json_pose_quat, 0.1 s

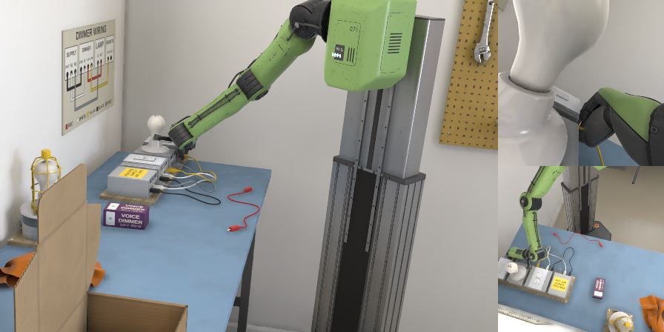R 86 -675 45, -31 -39 -87, -73 -49 48, 7, tips 13 36 124, 23 57 127, 7 58 125, -10 43 56. Base. Camera 1501 1006 701, -69 -66 -30, -71 70 9
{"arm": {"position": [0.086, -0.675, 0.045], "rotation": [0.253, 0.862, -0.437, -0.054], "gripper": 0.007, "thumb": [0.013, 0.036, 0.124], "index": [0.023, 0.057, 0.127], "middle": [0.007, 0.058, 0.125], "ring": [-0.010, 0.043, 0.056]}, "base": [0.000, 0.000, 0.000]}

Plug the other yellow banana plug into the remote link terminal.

{"arm": {"position": [0.086, -0.673, 0.045], "rotation": [0.252, 0.862, -0.436, -0.053], "gripper": 0.010, "thumb": [0.013, 0.034, 0.124], "index": [0.023, 0.059, 0.127], "middle": [0.007, 0.060, 0.125], "ring": [-0.010, 0.042, 0.057]}}
